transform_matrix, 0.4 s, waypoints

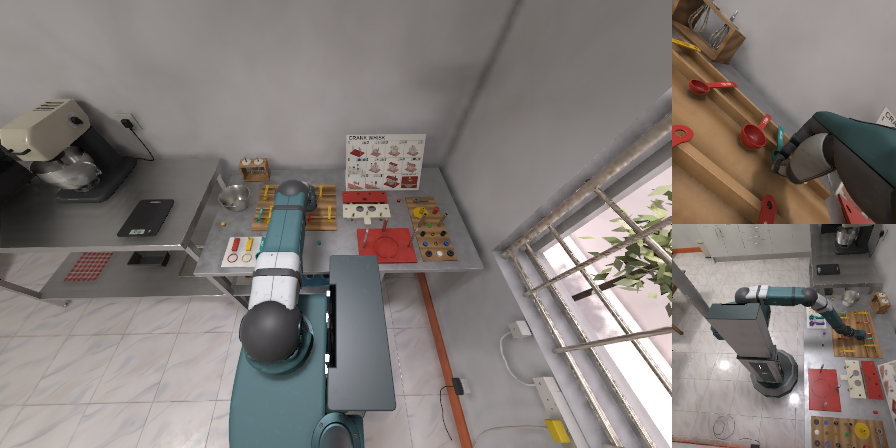R 74 -744 31, -1 -34 -94, 1 -94 34, 0, tips 16 41 124, 17 52 125, 7 43 66. Base. Head -90 53. Camera -60 98 922, 0 -60 -80, -100 0 0
matrix: 1.000 0.006 -0.005 0.074 0.004 -0.940 -0.341 -0.744 -0.007 0.341 -0.940 0.031; gripper: 0.000; thumb: 0.016 0.041 0.124; index: 0.017 0.052 0.125; middle: 0.007 0.043 0.066
base: 0.000 0.000 0.000
head: -1.572 0.925

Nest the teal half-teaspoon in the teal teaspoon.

matrix: 1.000 0.004 -0.008 0.074 0.002 -0.940 -0.341 -0.731 -0.009 0.341 -0.940 0.067; thumb: 0.017 0.052 0.120; index: 0.019 0.040 0.120; middle: 0.007 0.043 0.067
base: 0.000 0.000 -0.001
